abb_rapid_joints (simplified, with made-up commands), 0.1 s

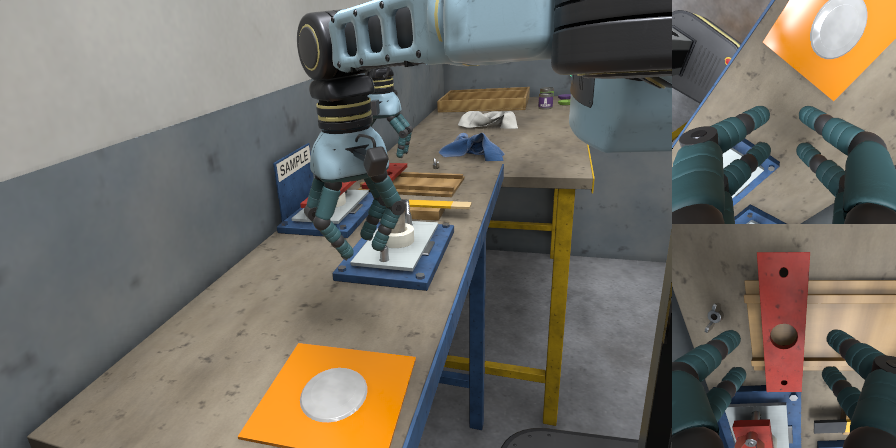R joints 95 62 -102 98 -89 82 44, 486 -315 85, 0 0 -100, -99 14 0, 71, tips 19 -44 131, 19 44 131, -19 43 131, -19 -44 131. L joints 123 75 -123 123 -83 85 80, 393 301 135, 0 0 -100, 82 58 -1, 23, tips 19 20 131, 19 -20 131, -19 -20 131, -19 20 131. Torso joints 691. Base. Camera 235 839 378, 30 -88 -37, -95 -28 -10
T_ROB_R: MoveAbsJ [95.3,62.3,-102.4,98.1,-88.9,82.0,43.6], v10, fine, tool0;
T_ROB_R: g_MoveTo 71.2;
T_ROB_R: Set_thumb [19.0,-43.8,130.6];
T_ROB_R: Set_index [18.6,43.5,130.9];
T_ROB_R: Set_middle [-18.6,43.3,130.7];
T_ROB_R: Set_ring [-18.6,-43.6,130.7];
T_ROB_L: MoveAbsJ [123.0,75.3,-122.6,122.6,-83.3,85.2,80.0], v10, fine, tool0;
T_ROB_L: g_MoveTo 23.5;
T_ROB_L: Set_thumb [18.8,20.0,130.9];
T_ROB_L: Set_index [18.6,-19.7,130.8];
T_ROB_L: Set_middle [-18.6,-19.9,131.1];
T_ROB_L: Set_ring [-18.6,19.6,131.0];
Set_torso [691.5];
Set_base [0.0,0.0,0.0];

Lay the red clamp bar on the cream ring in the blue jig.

T_ROB_R: MoveAbsJ [95.3,62.3,-102.4,98.1,-88.8,82.0,44.1], v10, fine, tool0;
T_ROB_R: g_MoveTo 71.5;
T_ROB_R: Set_thumb [19.0,-44.0,130.6];
T_ROB_R: Set_index [18.6,43.9,130.9];
T_ROB_R: Set_middle [-18.6,43.6,130.6];
T_ROB_R: Set_ring [-18.6,-44.0,130.7];
T_ROB_L: g_MoveTo 23.7;
T_ROB_L: Set_thumb [18.8,19.7,131.4];
T_ROB_L: Set_index [18.6,-20.0,130.9];
T_ROB_L: Set_middle [-18.6,-20.3,131.2];
T_ROB_L: Set_ring [-18.6,19.7,130.9];
